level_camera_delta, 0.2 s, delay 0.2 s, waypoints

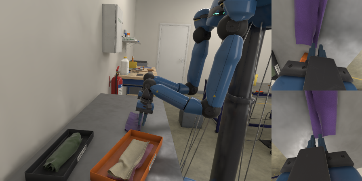R 68 417 1132, -14 99 1, -99 -14 8, 14. L 55 417 907, -14 99 1, 99 14 -8, 14. Base. Camera 469, 1 24 97, 100 -5 0

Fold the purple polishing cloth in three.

R476498500500500500512 L474498505500500499512 B500501500
